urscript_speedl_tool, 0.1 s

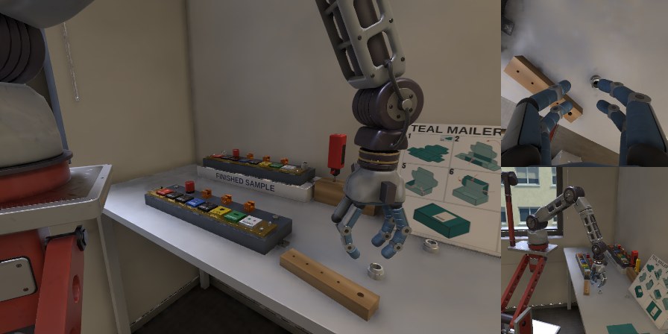R 212 255 401, 0 100 1, 100 0 -1, 39, tips 18 -28 146, 18 27 147, -18 27 147, -18 -27 147. Camera 324, 0 25 97, 100 1 0

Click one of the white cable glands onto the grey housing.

speedl(in_tool([-0.040, 0.067, 0.061, -0.02, 0.01, -0.11]), a=5)
rq_move(176)
set_thumb([0.000, 0.000, 0.000])
set_index([0.000, 0.000, 0.000])
set_middle([0.000, 0.000, 0.000])
set_ring([0.000, 0.000, 0.000])
